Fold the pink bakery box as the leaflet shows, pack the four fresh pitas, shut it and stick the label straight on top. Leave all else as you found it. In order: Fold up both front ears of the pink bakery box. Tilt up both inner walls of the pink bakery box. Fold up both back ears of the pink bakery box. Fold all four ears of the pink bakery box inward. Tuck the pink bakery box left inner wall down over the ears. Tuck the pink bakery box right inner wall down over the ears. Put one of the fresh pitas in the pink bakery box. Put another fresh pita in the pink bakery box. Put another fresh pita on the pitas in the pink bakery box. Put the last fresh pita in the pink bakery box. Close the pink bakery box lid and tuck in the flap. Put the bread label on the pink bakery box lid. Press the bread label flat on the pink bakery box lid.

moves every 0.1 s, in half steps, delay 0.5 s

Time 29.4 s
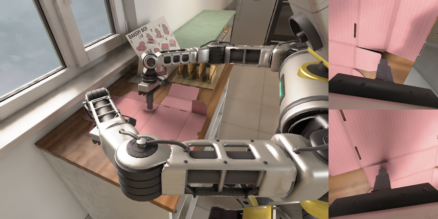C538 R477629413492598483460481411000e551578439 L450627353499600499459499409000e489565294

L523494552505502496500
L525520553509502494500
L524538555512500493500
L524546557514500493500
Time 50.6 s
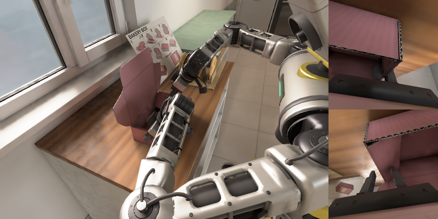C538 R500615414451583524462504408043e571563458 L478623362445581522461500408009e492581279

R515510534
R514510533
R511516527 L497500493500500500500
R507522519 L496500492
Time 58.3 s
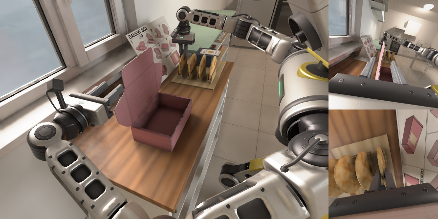C538 R520604491500600500409500541010e586561465 L461566360539500592592499461043e496589271

R500432500
R500428500e483460489
R500452500
R500482500
hold
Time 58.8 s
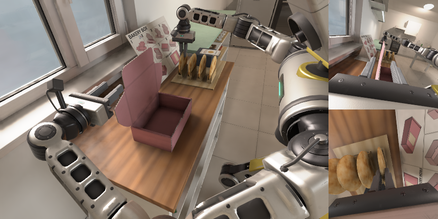C538 R520600492500600500409500541010e586560465 L461566360539500592592499461043e496589271

hold
R484492456
R469484409
R462480388 L498500499
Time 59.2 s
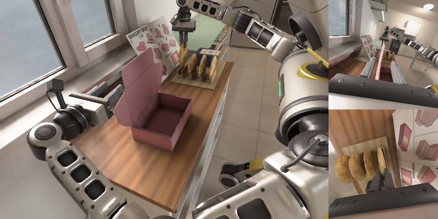C538 R520588491500600500409500542010e583554463 L461566360539500592592499461043e496589271

R464482389
R469484389501500506500e490490493
R475484387505500513500
R483486382509500526500
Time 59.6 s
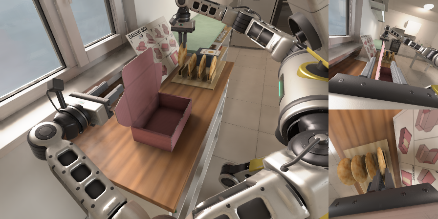C538 R518587485500600500409500541010e583554463 L461566360539500592592499461043e496589271

R487494380512500532500
R487500380514498536500
R485504379514498536500e493494496
R484508381514498536500
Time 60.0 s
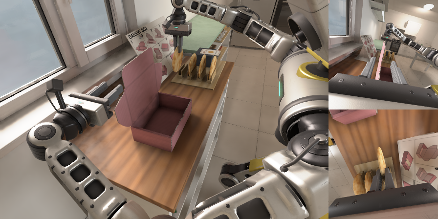C538 R511584461497600502409497541010e581553462 L461566360539500592592498461043e496588271

R484508385514498533500
R487510409511498527500
R490510433508498520500
R491508448506500516500
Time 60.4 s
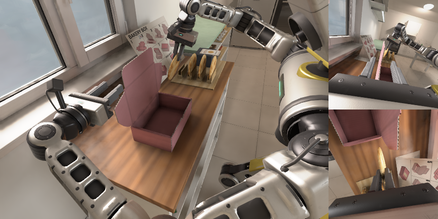C538 R508583436474596512413471539010e583553463 L461566360539500592592499461043e496588271

R491508448507500514500e446544476
R488518443508498517500e424612463
R485534437510498521500e419646445 Le500500500
R484544434510500524500e431634427
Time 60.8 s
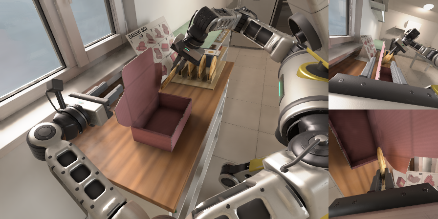C538 R505585414453586520421449534010e576551459 L461566360539500592592499461043e496589271

R482556427510502524500e448612424
R474574424510500521500e463598422
R477564441506500516500e482574444
R489530473e495534475
